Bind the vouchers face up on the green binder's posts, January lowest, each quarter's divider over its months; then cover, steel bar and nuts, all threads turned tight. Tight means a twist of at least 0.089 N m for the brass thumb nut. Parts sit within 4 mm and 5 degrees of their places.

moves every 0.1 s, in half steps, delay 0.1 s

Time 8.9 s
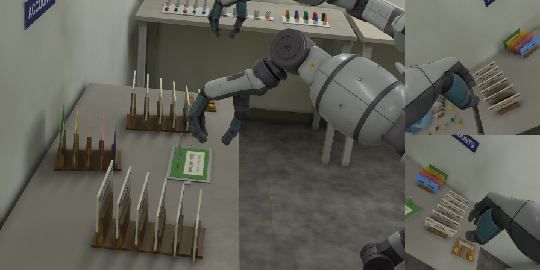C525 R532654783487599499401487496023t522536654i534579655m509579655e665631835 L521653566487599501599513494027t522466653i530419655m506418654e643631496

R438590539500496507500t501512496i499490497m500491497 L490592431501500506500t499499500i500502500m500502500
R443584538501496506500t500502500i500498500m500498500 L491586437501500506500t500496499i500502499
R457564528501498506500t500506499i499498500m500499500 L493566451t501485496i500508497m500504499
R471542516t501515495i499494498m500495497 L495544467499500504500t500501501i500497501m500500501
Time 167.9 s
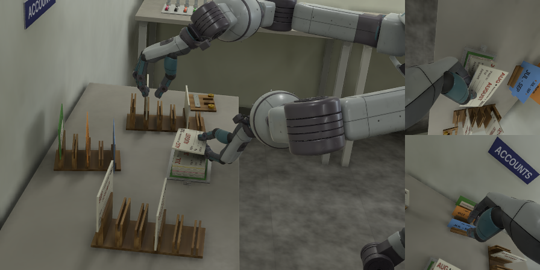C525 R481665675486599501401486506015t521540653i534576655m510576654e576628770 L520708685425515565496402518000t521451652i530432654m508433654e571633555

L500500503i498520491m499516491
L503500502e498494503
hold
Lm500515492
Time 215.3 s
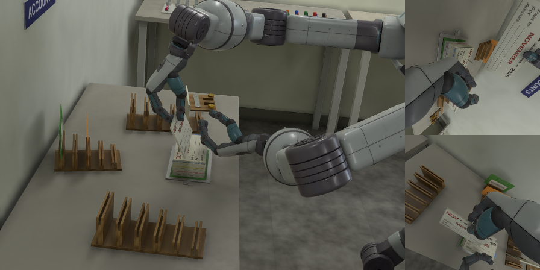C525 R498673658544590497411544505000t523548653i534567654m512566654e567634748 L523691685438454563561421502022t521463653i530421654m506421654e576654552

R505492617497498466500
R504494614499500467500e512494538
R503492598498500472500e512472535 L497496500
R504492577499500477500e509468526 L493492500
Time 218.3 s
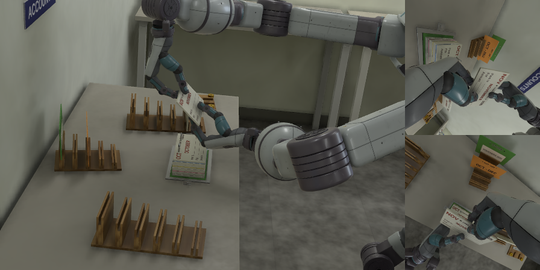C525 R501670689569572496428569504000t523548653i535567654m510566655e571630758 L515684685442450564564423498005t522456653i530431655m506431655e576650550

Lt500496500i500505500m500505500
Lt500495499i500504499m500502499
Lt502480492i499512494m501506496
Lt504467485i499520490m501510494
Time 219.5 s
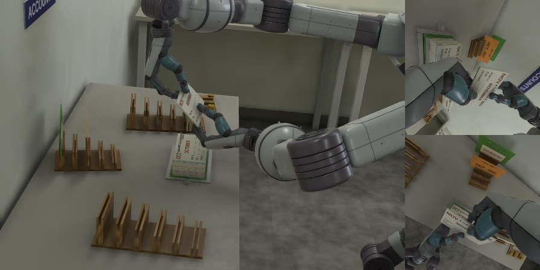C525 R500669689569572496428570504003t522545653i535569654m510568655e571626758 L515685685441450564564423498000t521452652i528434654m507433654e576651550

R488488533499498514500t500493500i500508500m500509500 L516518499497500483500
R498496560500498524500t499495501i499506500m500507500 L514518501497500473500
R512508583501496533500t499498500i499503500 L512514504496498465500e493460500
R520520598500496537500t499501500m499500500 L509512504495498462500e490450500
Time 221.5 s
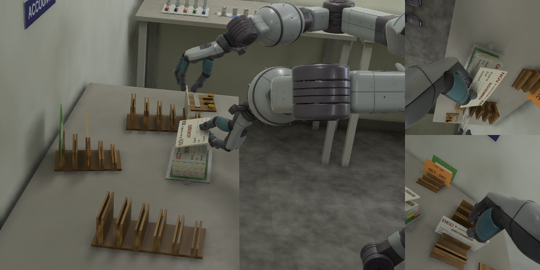C525 R508692759478598499403478494015t521540653i534576654m509576655e640642827 L521700686426522563476403507000t521452652i528434654m507434654e572615555

hold
hold
R498506499 L498502499500500497500
R498516499 L497506498496500495500
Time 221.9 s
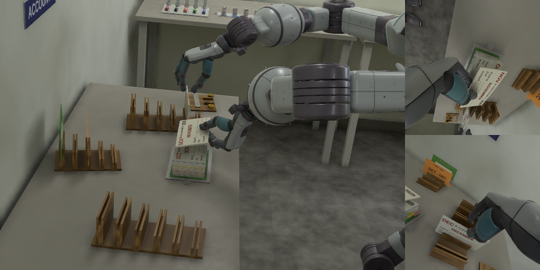C525 R509693759478598499403478494015t521540653i534576654m509576655e640642827 L521700686426523563476403507000t521452652i528434654m507434654e572615555

R498526499501500498500 L495510496496500492500
R500532500 L495514496496502492500
R500532500 L498518496497502493500
R500530500 L498518499
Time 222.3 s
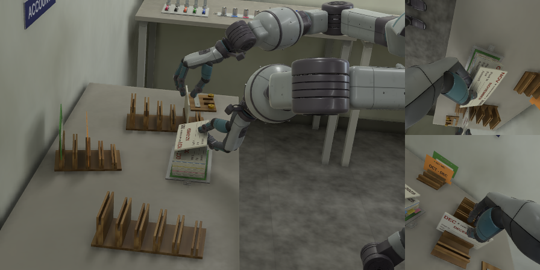C525 R508699759479598499402479494015t521540653i534576654m509576655e639644827 L521703685428528563471405509000t521452652i528434654m507434654e571613557

R498518499 L499514502
R500510500 L496510505
Re500494500 L496506505
L496504505
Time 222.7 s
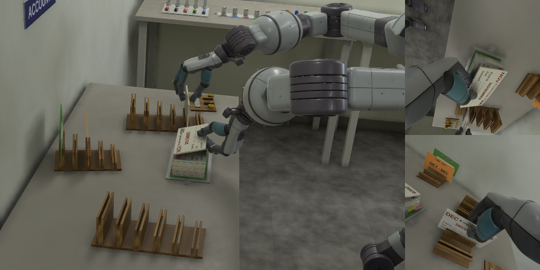C525 R508701759479598499402479494015t521540653i534576654m509576655e639645827 L520705686428529563471405510000t521452652i528434654m507434654e570614558

L499504502
L501506498
R498500499498500499500
hold
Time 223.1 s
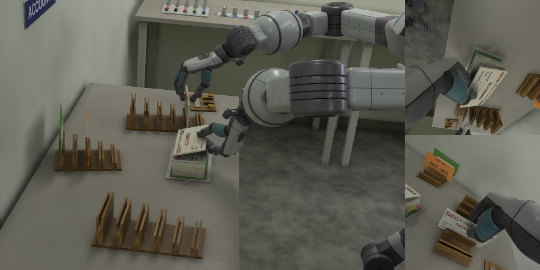C525 R508701759479598499402479494015t521540653i534576654m509576655e639644827 L520706685428528563471405510000t521452652i528434654m507434654e570615558

L500500500
hold
hold
R497500500502500494500t500503500i500497500m500496500 L500500500499500502500t503482493i501513495m500506497
R496500499502500487500t500504500i500495500m500495500 Lt501500500i500501500m500501500
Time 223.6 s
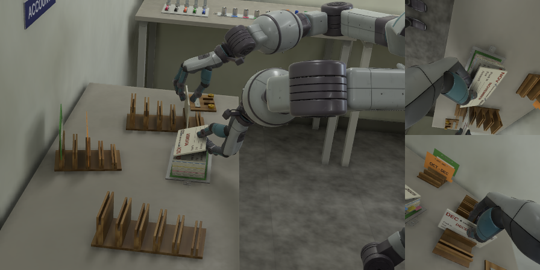C525 R508701759479598499402479494015t521541653i534576654m509575655e639644826 L520706685428528563471405510000t521452652i528434654m507434654e570615558

R494500498500500483500m500495500 L500502500t500501500i500499500m500499500
R494500501500500483500t500504500i500495500m500495500 L498502499500500497500
R497500500501500488500t500503500i500495500m500495500 L498500499499500492500t500500499i500499499m500498499
Rt500503500i500495500m500495500 L500498500499500484500m500498500
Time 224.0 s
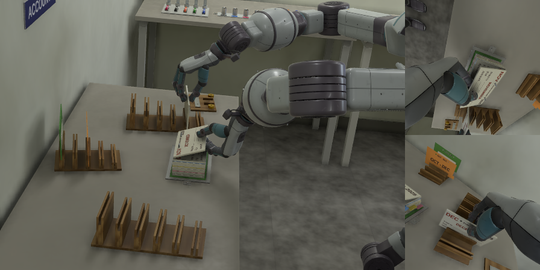C525 R508701759490600499401490494004t521545653i534570655m509569655e634643825 L520706685428529563470405510002t522455653i528431655m507433654e570613559

Rt500499500i499498500m500499499 L504498501500500480500t500504499i499495499m500494500
R502498501t501514495i498495497m499494496 L511498498498500479500t500509501i500490500m500490501
R500496500t503528489i497489495m499488493 L521496498499500484500i501487500e503470507
R500488500t505537483i497484493m498483491 L528500498t500505501i501492501m499494501
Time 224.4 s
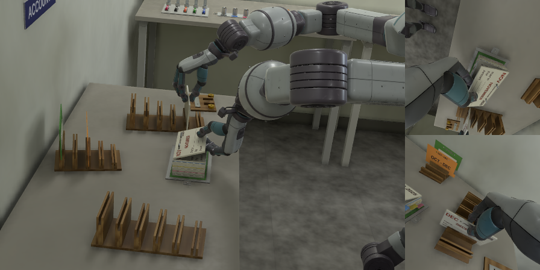C525 R508701759491600500401491494000t521546653i533567654m509567654e634643825 L522706685432539563458410511015t522460652i528425654m507425654e570607560

R500470497t505535484i497484493 L528508498i502497501m499498500
R500452490i496483493 L527516497
R500434473m504483491e484476496 L522524496
R501428454i496483492 L518526498
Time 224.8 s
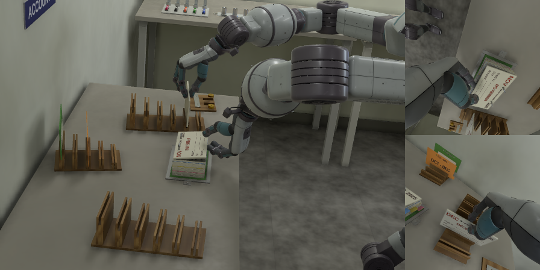C525 R508694758491600500401491494000t521548652i533567654m502565653e633641824 L527708685433540563457410511022t522463653i530421654m506421655e570609559

R500426438501502496500 L520512497i500500501
R496434426500502490500 L524492498500500503500i500501500
R492448415501502478500t504534484i497482492 L520480500500500510500
R487466409501502468500e399478442 L510480500502500518500
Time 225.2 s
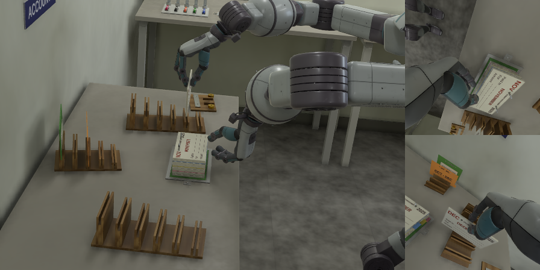C525 R508681745495600500400495495000t521548652i533568654m503565653e622637819 L532709685433539563458410510022t522464653i530420655m506421654e571611558

R480476407500504463500e388478427 L497482500503500530500
R477482405499506460500t503534484i497481492e387478417 L490482500504500535500
R478484403500506458500e391478409 L489480502505500541500
R480484404500504458500e395478403 L489480502507500542500
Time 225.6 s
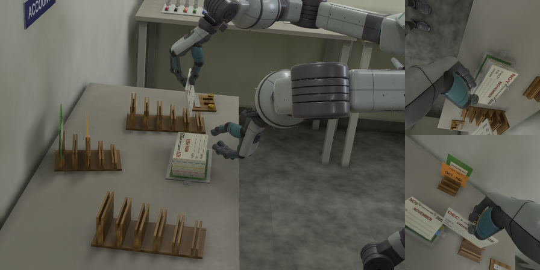C525 R506676727520598499402520498000t521548652i534567654m503565653e601633803 L531704685426524563477403509022t522464653i530421655m506421654e571618555

R480484407502504460500e403480398 L490482500507500542500
R479484406501504461500e409482393 L488480499504500542500
R480486404499506460500t501535484m504484491e417482389 L487480501504500542500
R480486407499506460500 L487482501505500541500
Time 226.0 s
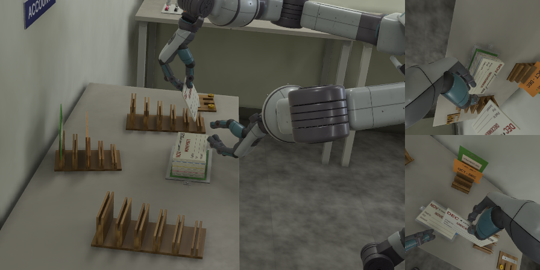C525 R503672708547588498412547501000t522548653i535567654m503565654e582629782 L528700685423501564505400507022t522464653i530421655m506421654e572630553

R483486414501504464500 L487482501505500541500
R486490423501502468500m496488494 L487484501505500541500
R491494447501502478500 L487482501506500543500e503550502
R494496471501502488500 L484482501506500543500e503546507
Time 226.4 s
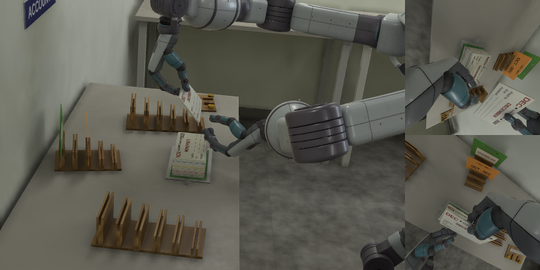C525 R501670693565576497424565503000t522547653i535566654m512566654e573628765 L526695685426481564529404505022t522464653i530421655m506421654e573638553

R497498490501502496500m496485492 L486482502505500541500
L483482503503500537500
L477480501502500528500
Rt503534483i495484492m498483491 L472476502502500518500
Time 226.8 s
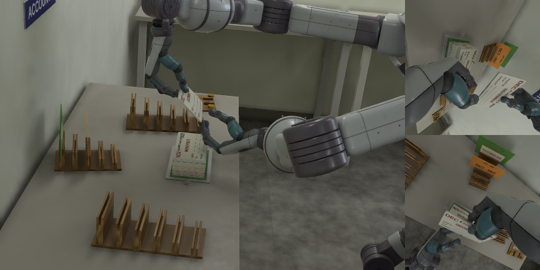C525 R501669689569572496428569505000t521548653i535565654m509567655e571628759 L522690685435457563556417502022t522464653i530421655m506421654e573646554

L469472502
L469472502500498503500
L474478501
L483486503500500500500e496484502
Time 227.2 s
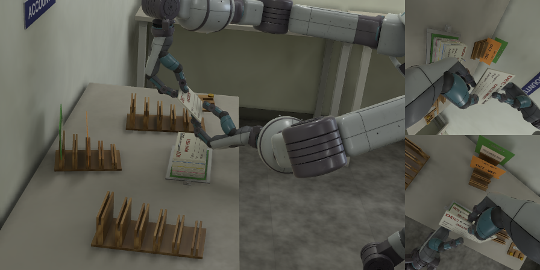C525 R500669689569572496428569505000t520548652i535565654m508567655e571628759 L516684686437453562561421502022t522464653i530421655m506421654e573644554

L490492500e498490503
Le499494502
hold
hold
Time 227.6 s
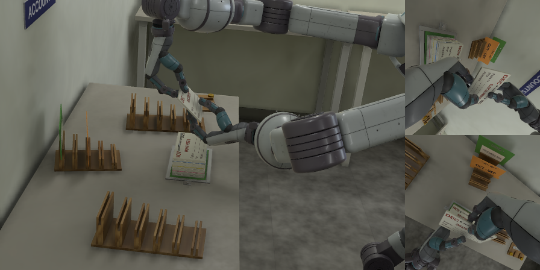C525 R500669689569572496428569505000t520548652i535565654m508567655e571628759 L515683686437453563561421502022t522464653i530421655m506421654e572642554

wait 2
L501502498495496504500t500499500i500502500m500502500
L502502497488492506500t500496500i500505500m500505500
L503502500488494506500i500505500m500505500
Lt500496500i500506500m500505500
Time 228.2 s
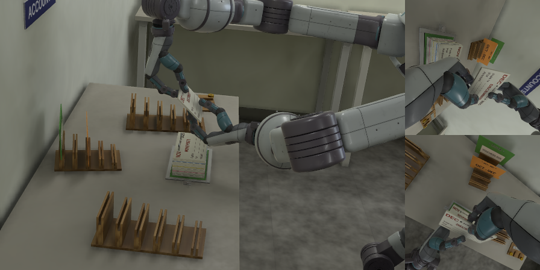C525 R500669689569572496428569505000t520548652i535565654m508567655e571628759 L515683685437455563563422508017t522462653i530424655m506424655e571642556

L500502500499498502500t500496500i500506500m500505500
Lt500496500i500506500m500505500
Lt500496500i500506500m500505500
Lt500496500i500506500m500505500
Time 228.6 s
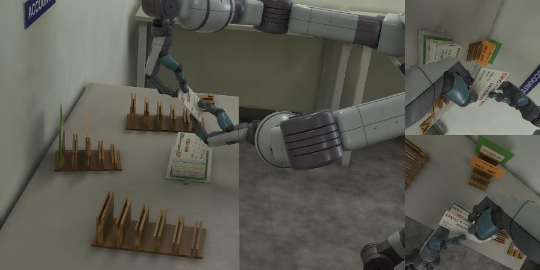C525 R500669689569572496428569505000t520548652i535565654m508567655e571628759 L515683685436455563563423509006t522457653i530431655m506430655e571642556

Lt500496500m500505500
Rt504535483m499483490 Lt500494498i499505498m500502499
Lt502480492i499513493m500505496
Lt504467485i499522489m501509494
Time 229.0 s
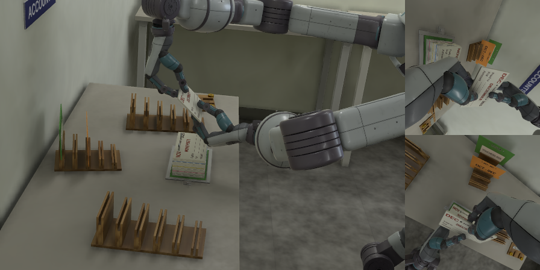C525 R500669689569572496428569505000t520548652i535565654m506567654e571628759 L515683685436455563563423509001t522455653i530434655m506434655e571642556

Rt505535484m502481489 Lt505465483i499524488m501511494
Rt502518493i497492496m503489494 Li500525488
R500498500501500498500t499500500i500499500m499500500 L501500498497500500500t505467484
R500498500t499499500i500500499 Lt504467485
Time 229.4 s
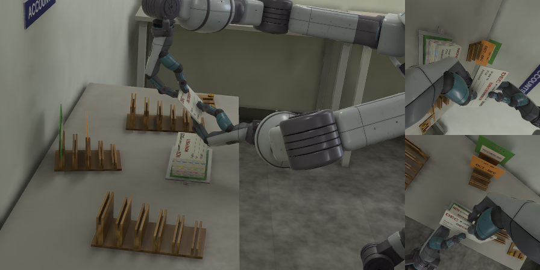C525 R501669689569572496428569505000t521547652i534566654m508567654e571628759 L515683685436455563563423509000t522452652i529434654m506434654e571642556

Ri501500500m498501500 L500500500500500500500
R496496499t500501500i500501500m499501500 L503504500
R490490500t500500499i500501500 L507506500501500498500
R477486501499498504500t500496499i500505499m499505499 L511512498500500493500
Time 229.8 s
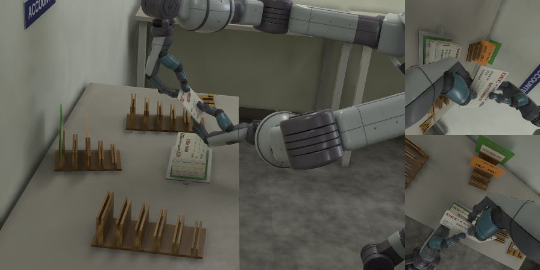C525 R500668689570572496429570505003t520545653i535568654m504569655e570627758 L515684685436455563563423510000t521452652i529434654m506434654e571642556

R461486499499498512500t500495499i500508500m501507499 L514514498501500486500
R446492496498496520500t501496501i499507501m503506500 L513516499500500476500
R439502493499496529500 L510514503501500468500e498470496
R433512491499494536500t501500501m503501501e500494500 L508514503500500463500e498460496
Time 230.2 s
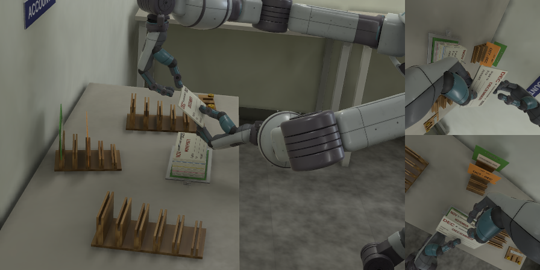C525 R491666688563578497422563503015t521540653i535575654m506575654e569626754 L518687685431463563554416509000t521452652i529434654m506434654e572640555

R430518491499494539500m503500500 L508514503501500461500e498456496
R427518492498494540500m502500500 L507514500499502460500e501456491
R428522490500494542500 L504512501499502460500e501454496
R428520490498494543500 L504512501499500460500e500452497
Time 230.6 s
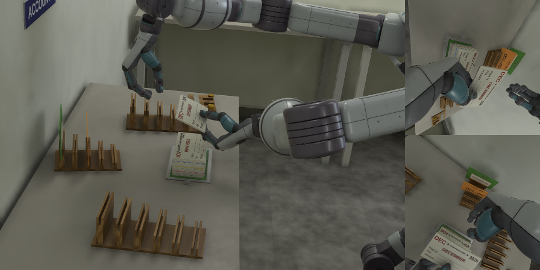C525 R476670687542591498409542499015t521540653i534575655m509576655e569626754 L519691685424482563530405508000t521452652i529434654m506434654e572632554

R431520490498494543500 L506512502499500460500e499448502
R430522491498494540500 L504514501499500460500e500446500
R430524491498494540500 L504514501499500460500
R428524490498494540500 L503514500499500460500
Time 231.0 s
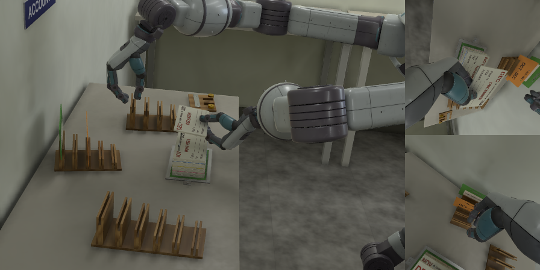C525 R461674685516599499401516494015t521540653i534575655m509576655e570630755 L520694686422502563503400508000t521452652i529434654m506434654e572622554

R430526491497494542500 L503514500499502460500
R430526491497494542500 L502510501500502466500
R431530493498494540500e501534498 L502508501499500470500
R440536491499494536500e501534496 L502508501500500480500
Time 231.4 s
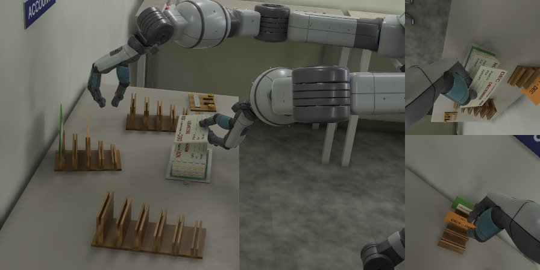C525 R446679683489599498401489490015t521540653i534575655m509576655e570636755 L521698686425521563478403507000t521452652i529434654m506434654e572613556

R453546493499496529500e502540494 L499502502500500490500
R472548495499498519500e502538497
R485538497499498512500e503526500
R496524499
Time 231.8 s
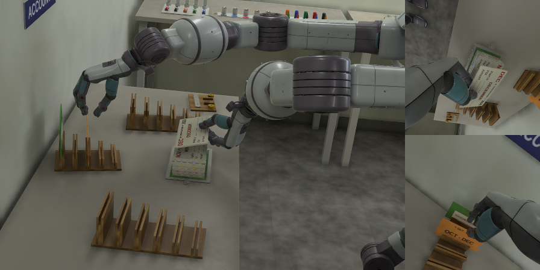C525 R436687682473596497405473488015t521540653i534575655m509576655e570642753 L521699686427526563471404507000t521452652i529434654m506434654e572611557

hold
hold
hold
hold
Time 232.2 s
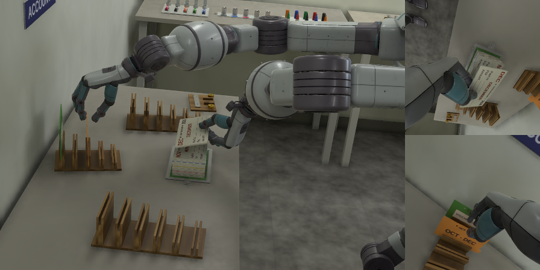C525 R436689682471596497405471487015t521540653i534575654m509576655e570643754 L521699686427526563471404507000t521452652i529434654m506434654e572611557

R496508499501498496500 L498504499498500496500
R493514500500496493500 L497506498495502494500
R491522499500496493500 L495510496491502489500
R493530503500498493500 L495514496491502489500
R497532500 L496516499493500493500
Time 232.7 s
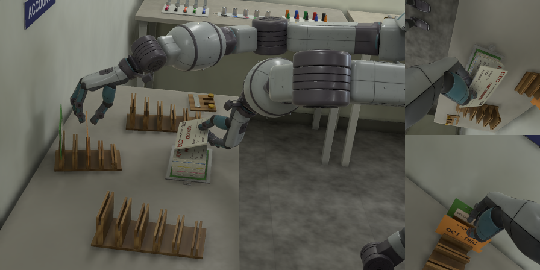C525 R435692681475597496404475485015t521540653i534575655m509576655e569644750 L521701685429533562466406511000t521452652i529434654m506434654e571607559

R497528500 L498518499495500496500
R501518498 L499514502
R500508500 L496510505
L496508505
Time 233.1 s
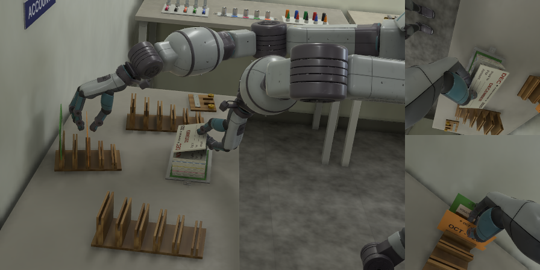C525 R435697681477597496404477485015t521540653i534575654m509576655e569646749 L520704685430536562464408513000t521452652i529434654m506434654e570608561

L496506505
L499506502
L501504498
L502502497
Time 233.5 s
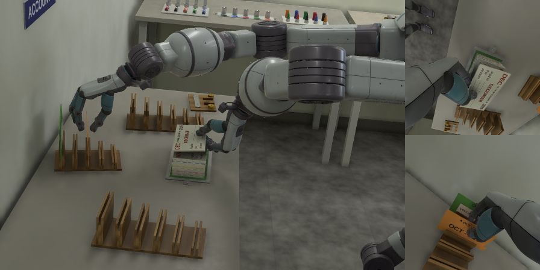C525 R435697682477597496404477485015t521540653i534575655m509576655e569646749 L520705686430536562464408513000t521452652i529434654m506434654e569609562

hold
hold
hold
R497500500501500491500t500502500i500498500m500498500 L502500504
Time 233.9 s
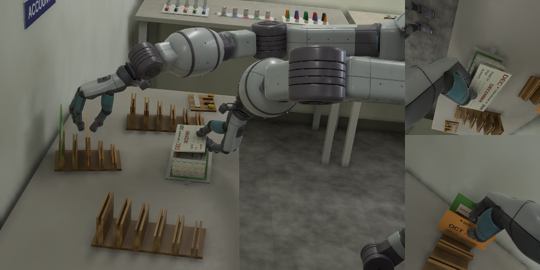C525 R435697682477597496404476485015t521540653i534575655m509576655e569646749 L520705686430536562464408513000t521452652i529434654m506434654e570609562

R496500499504500481500t500505500i500495500m500495500 L504500505
R494498495504500474500m500495500 L501500506
R494500495504498474500t500505500i500495500m500495500
R495500496503498482500t500504500i500495500m500495500 L497500498
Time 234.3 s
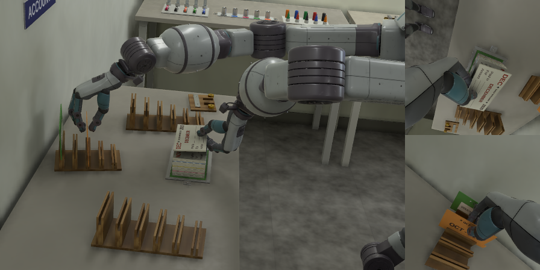C525 R434697682492600499402492484005t521545653i534571655m509570655e566643739 L520705687430536562464408513000t521452652i529434654m506434654e569609562

R498500499501500491500t500504500i500495500m500495500 L498500496
Rt500504500i499495500m500495500 L499500494
Rt500506498i499497499m500497498 L501500496
R500498500t502520492i497491496m499492495 L502500497e500494503
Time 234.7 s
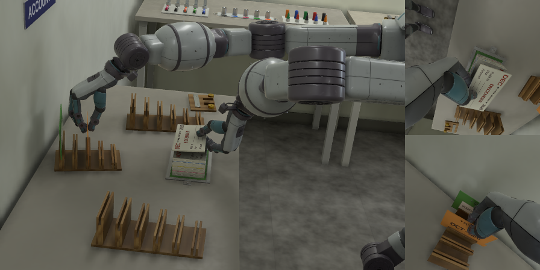C525 R434697682496600499401496484000t521547654i534566655m509566655e565642735 L520705686430536562464408513000t521452652i529434654m506434654e570609561

R500494500t504533484i496485492m498486491 L506500499
R500480500t505536483i496483492m498484491 L506500502
R500466500m499483491 L506502502
R498440499i497482492e498466506 L501500506
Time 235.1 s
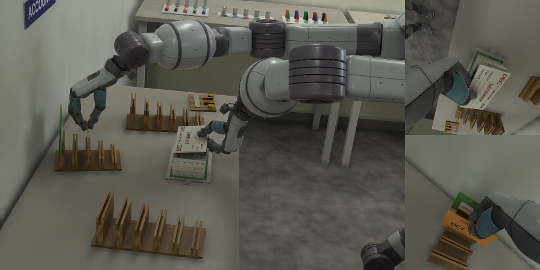C525 R434694682496600499401496484000t521550652i533566654m507566654e565641736 L521705686430536562464408513000t521452652i529434654m506434654e570608562

R500426500e497456508 L500498507
R500426500 L498498503
R500442500
R500468500 L497500498
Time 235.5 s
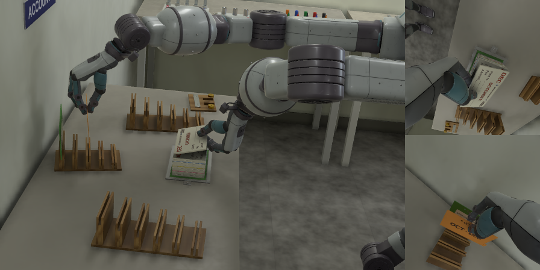C525 R434680681495600499401495484000t522550653i536565654m506566654e565633736 L520705686430536562464408513000t521452652i529434654m506434654e569608562

R499486502 L496502495
hold
hold
hold
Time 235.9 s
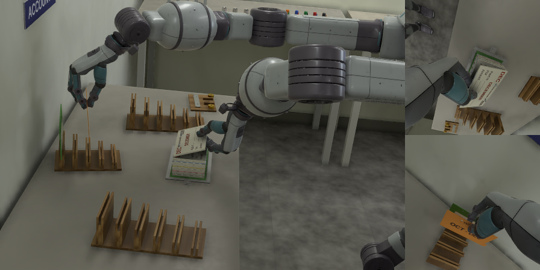C525 R434678682496600499401495484000t522550653i536565654m506566654e565632736 L520705686430536562464408513000t521452652i529434654m506434654e569608562

R512498501501500496500 Lt502475490i500520491m500508496
R529496504501502488500 Lt501491498i500507498m500503499
R555488505502506480500 Lt501500500i501500500m500499500
R579484510501508471500 L500500500t501500500i502499500
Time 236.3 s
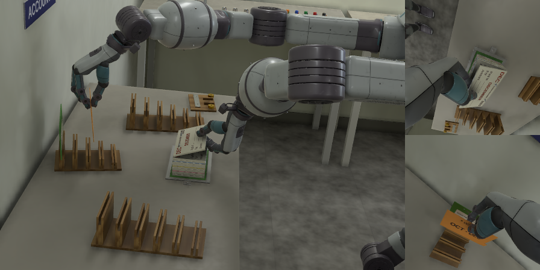C525 R440678682502600500401502486000t522550653i536565654m506566654e565631739 L520705686430536562464408513000t521454653i528433655m506433654e569608562

R593480510501508464500e510478537 L500500500499500494500t501500499
R599482512501508461500e507478532 L503500500498500489500t500500499i500500499m500499499
R602480509502510460500e507478527 L510498500499500487500t500502499i500498499m500497499
R604482513503510458500e507482525 L520498497500500490500t500507500i501492499m500491500
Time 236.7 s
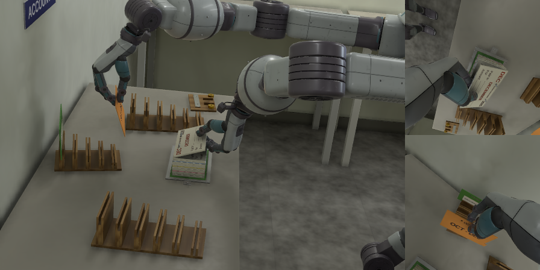C525 R460674684526597500404526493000t522550653i536565654m506566654e567628747 L521705686432540562459410514004t521455652i528431654m506431653e570606563

R605482511503510458500e509484526 L527500497t500510501i501487500m500490501
R602482512500508458500e507490525 L528500498t500507501i501491500m500492501
R602484512500510458500e509496526 L527512500t500503501i501496501
R601482514500510458500t504534483i494482492m501483490e506500522 L521520498
